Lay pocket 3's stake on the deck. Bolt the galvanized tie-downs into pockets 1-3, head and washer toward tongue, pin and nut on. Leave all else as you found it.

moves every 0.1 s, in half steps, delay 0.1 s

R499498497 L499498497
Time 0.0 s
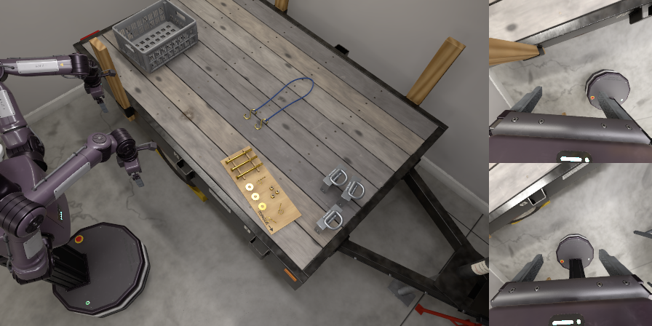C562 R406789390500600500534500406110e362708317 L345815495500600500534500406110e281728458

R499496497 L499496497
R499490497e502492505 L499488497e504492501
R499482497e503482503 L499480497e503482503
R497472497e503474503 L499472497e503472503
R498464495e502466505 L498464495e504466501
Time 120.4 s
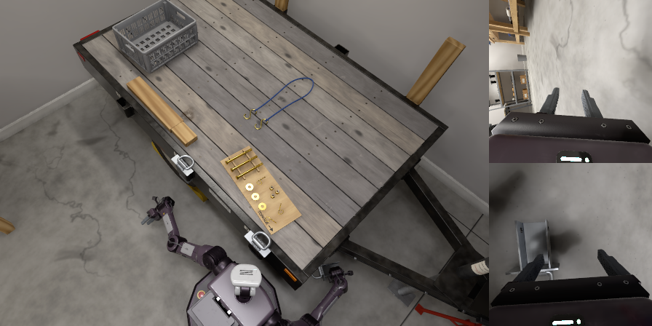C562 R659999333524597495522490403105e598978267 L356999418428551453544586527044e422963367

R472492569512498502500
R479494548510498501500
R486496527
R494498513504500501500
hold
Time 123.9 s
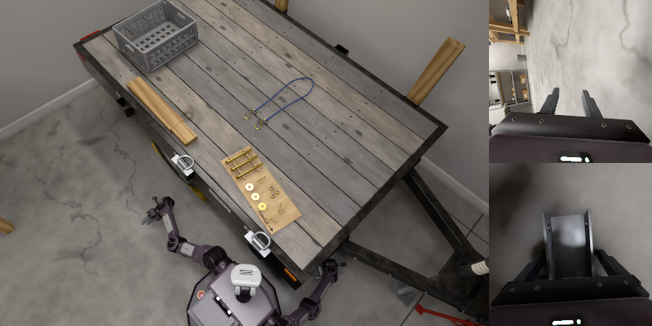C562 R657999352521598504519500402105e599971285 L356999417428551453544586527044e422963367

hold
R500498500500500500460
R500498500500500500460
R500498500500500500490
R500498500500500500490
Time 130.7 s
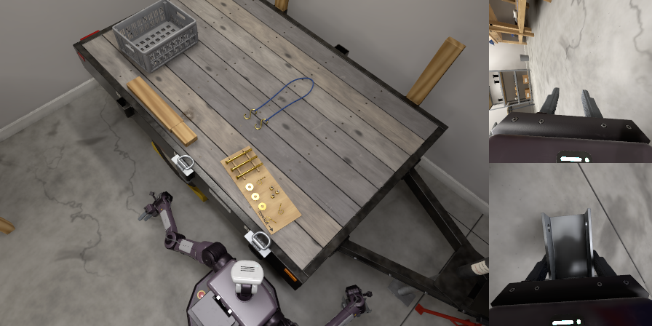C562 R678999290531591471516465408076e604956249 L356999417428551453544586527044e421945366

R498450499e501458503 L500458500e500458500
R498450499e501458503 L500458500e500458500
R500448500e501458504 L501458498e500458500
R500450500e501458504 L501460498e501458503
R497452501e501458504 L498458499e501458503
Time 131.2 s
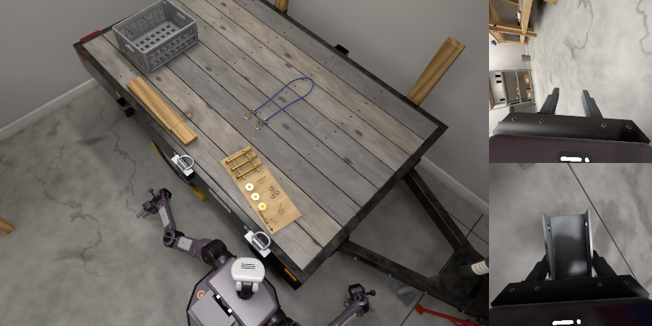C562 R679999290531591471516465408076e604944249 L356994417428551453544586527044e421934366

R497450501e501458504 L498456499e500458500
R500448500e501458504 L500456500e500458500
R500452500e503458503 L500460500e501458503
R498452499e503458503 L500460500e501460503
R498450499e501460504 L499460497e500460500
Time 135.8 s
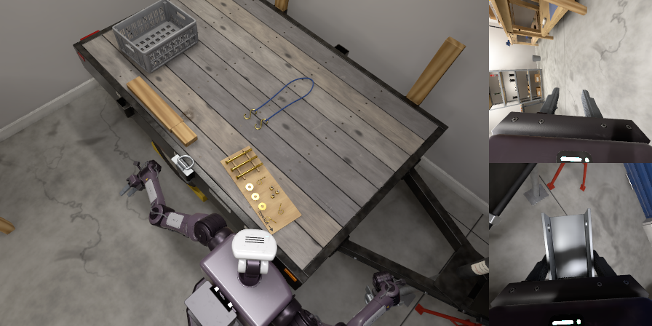C562 R679923290531591471516465408076e604858249 L356908417428551453544586527044e421847366

R498450499e502458505 L500460500e501460503
R498450499e501458504 L499458497e499460502
R498450499e501458504 L499456497e499458502
R498450499e502458505 L499458497e501458503
R498454499e503458503 L498462499e501460503
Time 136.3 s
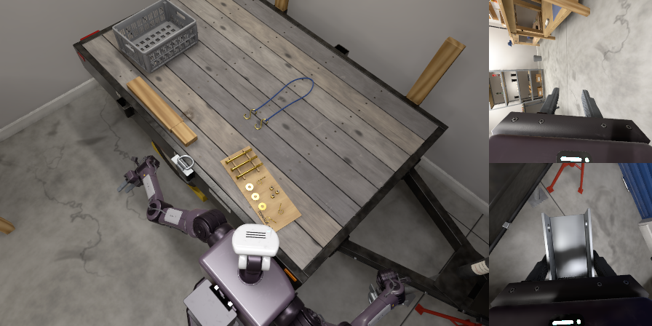C562 R679912290531591471516465408076e604846249 L356896418428551453544586527044e421835366

R498460499e503458503 L498470499e504460506
R498470499e503466503 L499478497e504468508
R498480499e503480503 L499486497e502482505
Le502496501
hold
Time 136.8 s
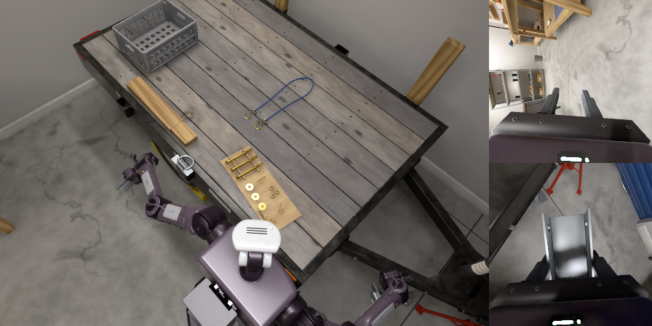C562 R679906290530591470516465408076e605837248 L356890417428551453544586527044e422826367

hold
hold
R498488499
R498484499 L498494499
R496476499e501486504 L498484499e501486503
R496468499e501474504 L498476499e501474503
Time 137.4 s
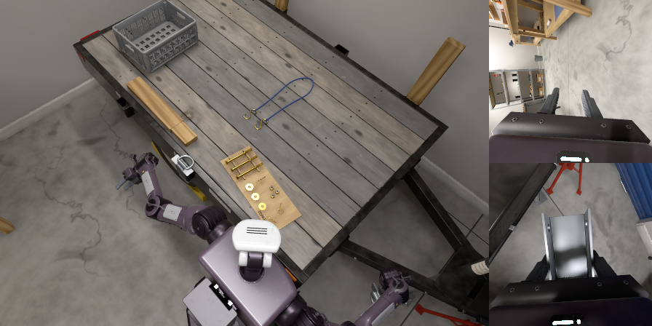C562 R679905290530591470516465408076e605837249 L356890418428551453544586527044e422826367

R498460499e502464505 L499468497e501466503
R498454499e502460505 L501462498e501462503
R498444499e502458507 L500454500e500458500
R498438499e500460506 L499448497e499458497
R498442499e500460506 L497450497e499458497
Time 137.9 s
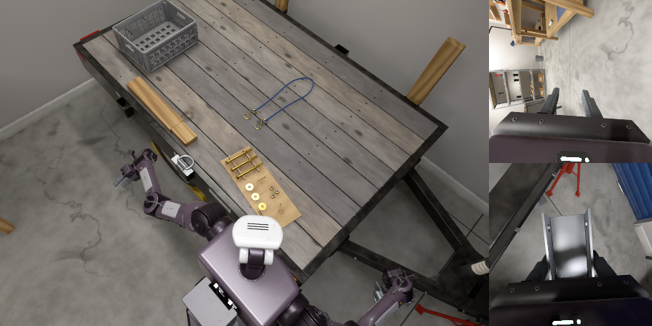C562 R679894290531591470516465408076e604825249 L356878418428551453544586527044e422814366

R498446499e502458505 L497454497e500460500
R496450499e502458505 L499458497e500460500
R498450499e502458505 L499458497e501460503
R498454499e502458505 L499462497e501460503
R498452499e502458505 L498460499e501460503
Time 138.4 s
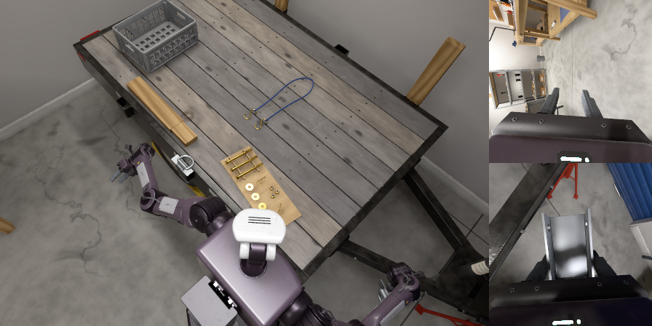C562 R679882290531591471516465408076e604816249 L356867418428551453544586527044e421805366

R498450499e501460504 L499458497e501460503
R498450499e501460504 L499458497e501460503
R496450499e502458505 L498458499e501460503
R496452499e502458505 L498460499e501460503
R498450499e502458505 L499460497e501460503
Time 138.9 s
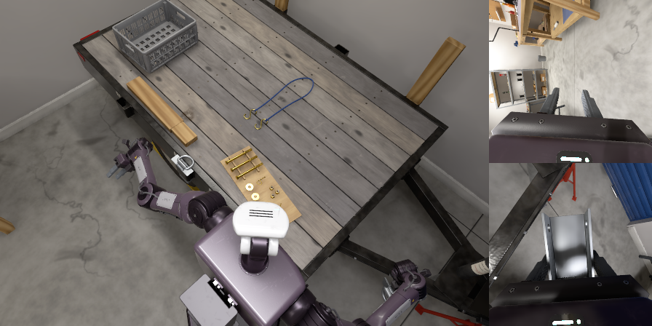C562 R679871290530591471516465408076e604804249 L356856418428551453544586527044e421793366

R498452499e502458505 L499460497e501460503
R498452499e502458505 L499458497e501460503
R498450499e502460505 L499458497e501460503
R498452499e502460505 L498462499e501460503
R496454499e502458505 L496462499e501460503
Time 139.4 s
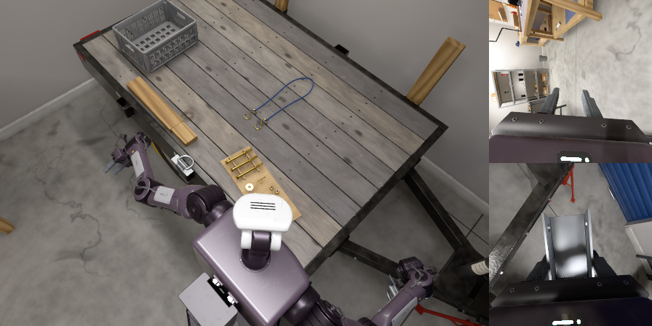C562 R679860290531591471516465408076e604793249 L356844418428551453544586527044e421782366

R496452499e502458505 L499458497e502460501
R498448499e502458505 L499456497e500460500
R498450499e502458505 L497460497e501460503
R496452499e502458505 L497460497e501460503
R496450499e501458504 L499458497e501460503
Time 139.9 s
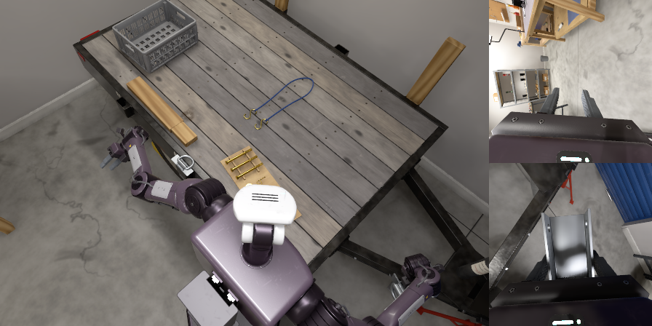C562 R679848290531591471516465408076e604781249 L356833418428551453544586527044e421771366

R498450499e502458505 L499460497e501458503
R498456499e502456505 L499466497e502460505
R497464497e503458503 L498472499e506462508
R497474497e506470502 L498480499e504474508
R498482499e505486504 L499490497e501488504
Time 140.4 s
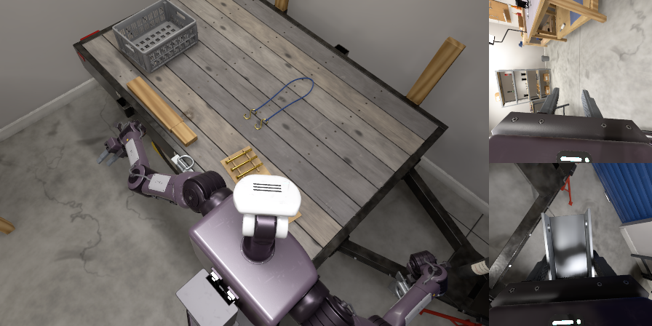C562 R679838290531591471516465408076e604770248 L356823418428551453544586527044e422759367

Le500498500
hold
R496490499
hold
hold
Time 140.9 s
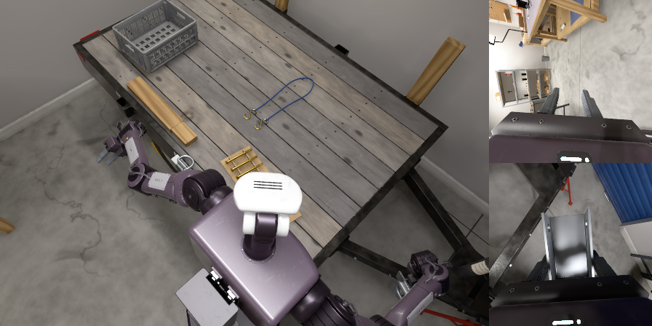C562 R679837290530591470516465408076e605768248 L356822418428551453544586527044e422758367

R497486503499496502500 L508500503503504499500
R497482509499488502500 L519504511503510497500
R498476518501476504500 L538508519506520496500
R498470525500468506500 L558510529510528495500
R497464533502460507500 L575512535513534492500
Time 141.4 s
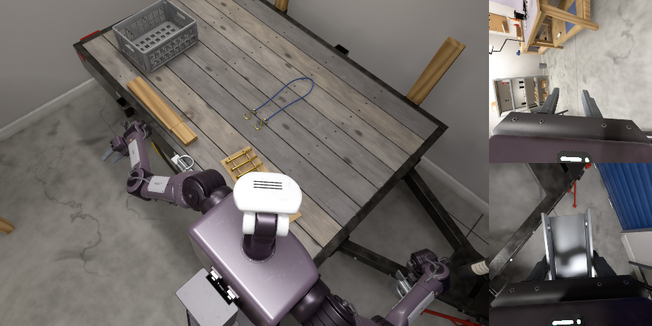C562 R678835293532591475529465411076e605768248 L363823422424555464549584525044e421760363

R496462535501454509500 L584514538514538490500
R498462537499452508500 L589516537514538490500
R496462537500454506500 L591516538514538490500
R493462538501454504500 L593516537512538489500
R492464535501452503500 L594514533512538489500
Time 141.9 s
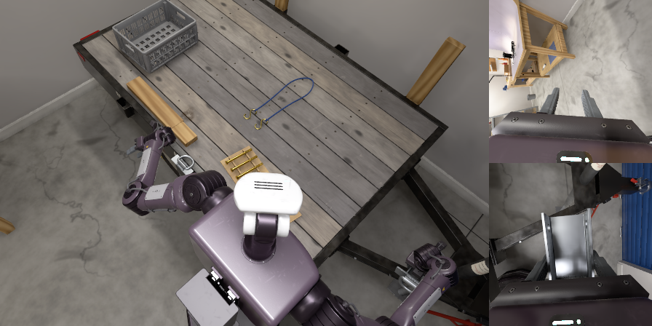C562 R678826305534594493570470435076e608764247 L391828434424564503564576513044e419761350

R493466533500452500500 L595514527511538487500
R493466533498452499500 L597512525511538487500
R491468533499454497500 L596510521511536487500e484470516
R491470531500454494500 L598510517509534486500e483468524
R489474530500454494500e508484482 L600510516509534486500e486468527
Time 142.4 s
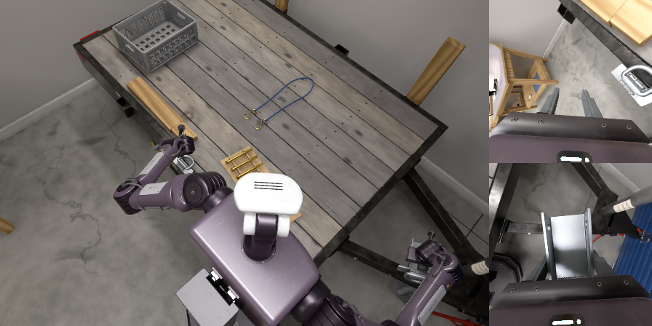C562 R677820314535593508590469470076e610761245 L416831440436570532574568498044e414756350

R488474528499454491500e510482482 L600508511509534486500e487466531
R488474528500454489500 L602506506508534484500e489462537
R486478527500454489500 L602506504508534484500
R484478526498454487500 L601504501508532484500
R483482524498456482500 L602504498508532484500
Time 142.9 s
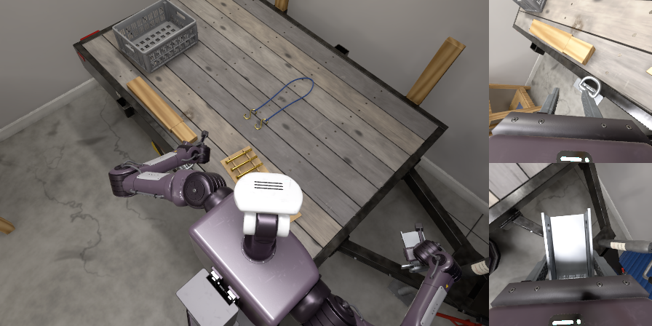C562 R674816323536590526591460512076e612758239 L445833443461574555578558478044e411745359

R483484524498456480500 L604500494508532484500
R482488521498456480500 L601498491508530482500e518472559
R482488521499458478500 L602496487508530482500e521472560
R481492519500458477500 L603494483508530482500e527482556
R481492519500458477500 L601492482507530481500e527492545
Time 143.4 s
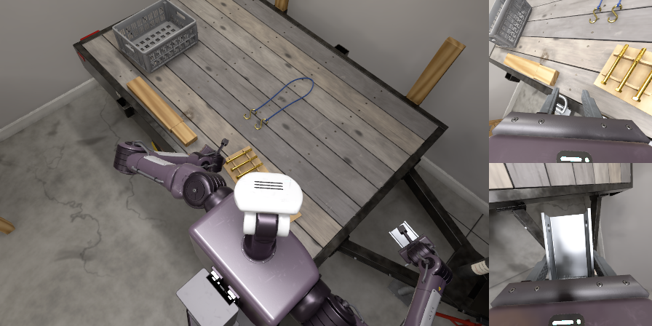C562 R670815331537582543565444551076e611755231 L478833440494572569577547457044e416735378

R478494516498460474500 L600490480507530479500
R478496516499460472500 L600488475507528479500
R476498515499460472500 L599484471507528479500
R476502513500464470500 L598482468508526477500
R474504514500464468500 L598480467508526477500
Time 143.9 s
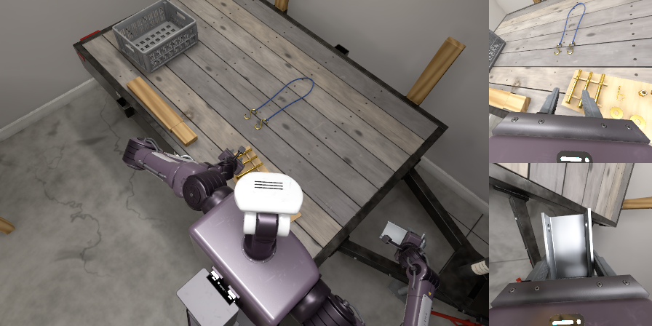C562 R665817335537574556530434569076e611753227 L504831434524566571572537441044e420740381

R473506512499464466500 L597478464508526477500
R473508510500466464500 L596476461509526475500
R473510512500466464500 L594474461507524475500
R471510509500466464500 L590472461507524475500
R471510509500468462500 L581474462506522477500
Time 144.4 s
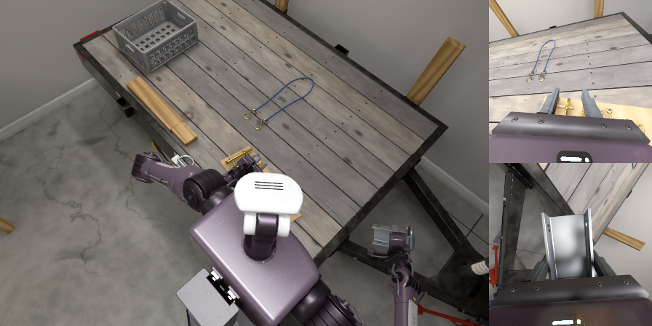C562 R658822339537563568483432572076e609753223 L532824424554552566563527427044e424753376

R470514508500470462500 L569476467505518479500
R470516508501470460500 L546482476503514484500
R470514508502472458500 L526490486503508492500
R468516508502474458500 L509496493501504496500e509506505
R466518507502474458500 L499498497
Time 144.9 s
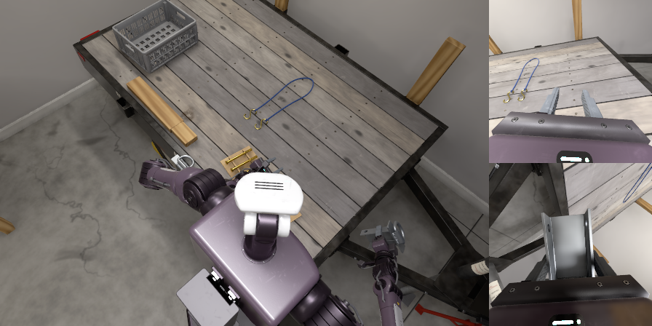C562 R650829342536550579440447560076e607756223 L547820418569541560557521421044e428761373

R468520506502476458500
R468520506502476456500
R467520503502478456500
R467520503502478456500
R469518504503480461500
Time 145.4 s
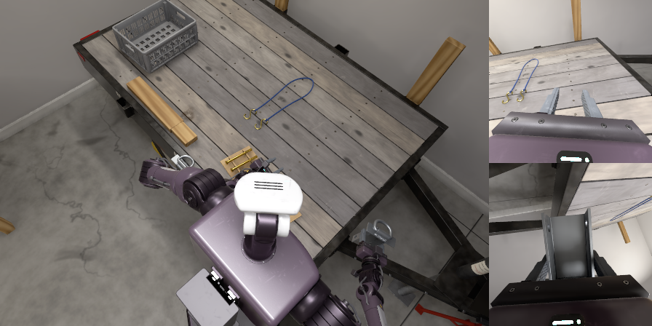C562 R642837344533536588412477542076e603762227 L547820418569541560557521420044e429761374

R473516503503482467500
R480508502502488475500
R489500500503492484500
R494496500503496492500
hold
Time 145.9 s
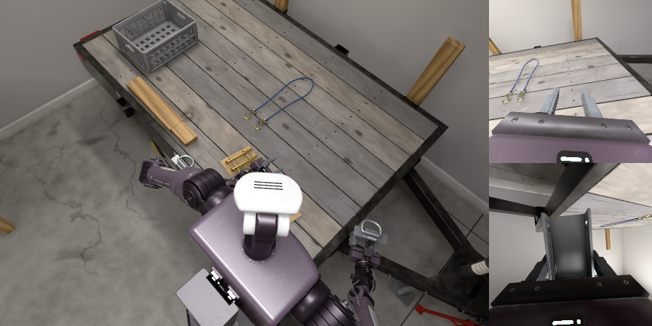C562 R636842345528527592404499529076e601767231 L547820418569541560557521420044e429761374

hold
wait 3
L494498500
hold
L494498498
hold
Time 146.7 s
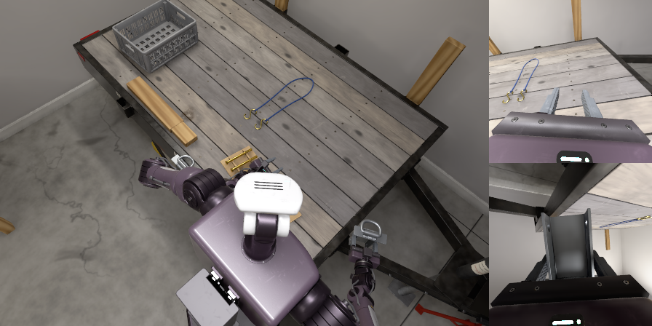C562 R636841345528528592404499530076e601767231 L546820418569541560557521420044e428760374

hold
hold
B500501500
B500504500
B500509500
B499513500
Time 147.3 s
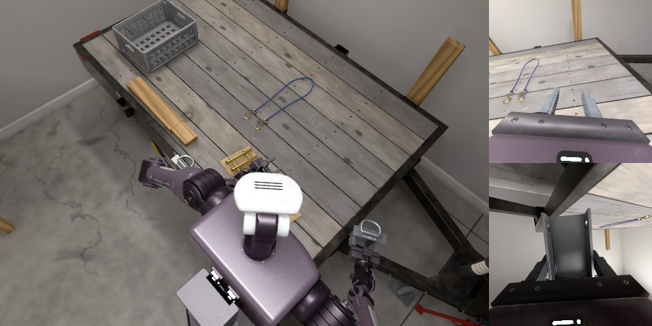C562 R636842346528528592404499530076e601767231 L546820418569541560557521420044e428760374

B499516500
B499519500
B499523500
R498492499503500497500 B499526500
B499529499
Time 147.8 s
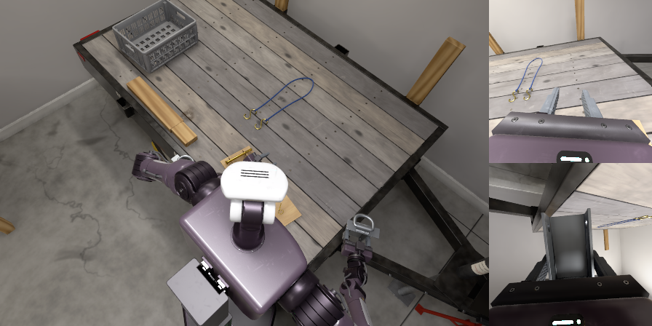C562 R629841352528528592404499530076e594767238 L539820425569541560557521420044e421760381

B499532499
R496492499 B499536500
B499539500
B498542500
B498545499
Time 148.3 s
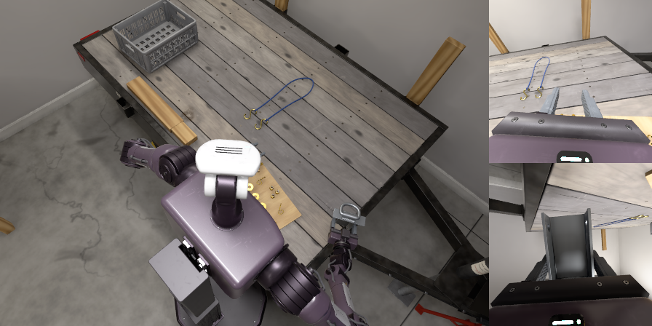C562 R616841366528527592404499530076e580767252 L526820438569541560557521420044e408760395

B498547499
B498550500
B498553500
B498555499
B498557499
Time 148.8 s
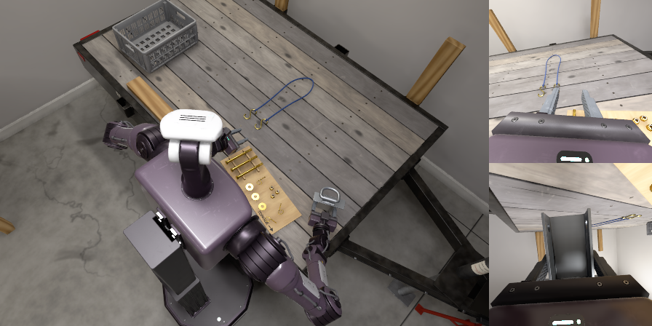C562 R595841387529527592405499530076e557767275 L505820460569541559556521420044e384760419

B498559500
B498560500
B498562499
B498564499
B498565499
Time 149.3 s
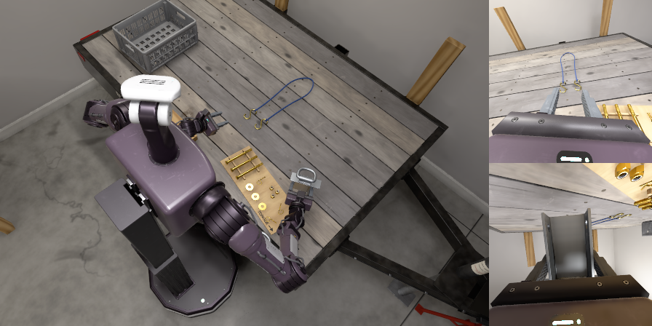C562 R574841408529527592405500530076e538767294 L484820482569541559556521420044e366760438

B497566500
B497567500
B498567499
B498568499
R499494497504500499500 B497568499
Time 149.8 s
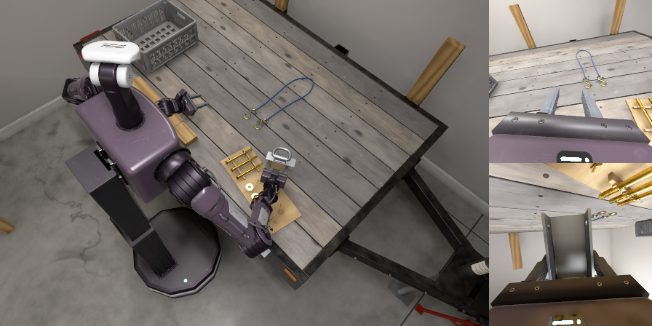C562 R548841435529527592405500530076e511767321 L458820508570541559556521420044e340760465

B497568499
B498568499
B498568500
R498492499 B497567500
B497567499
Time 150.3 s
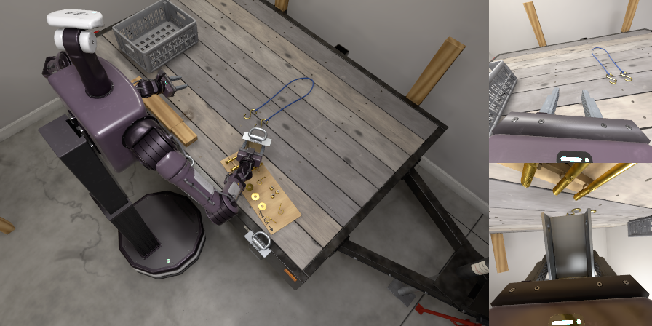C562 R521841462529526592405499531076e484767348 L432820536570541559556521420044e313760493

B498566499
B498565499
B498563500
B498562500
B498561499
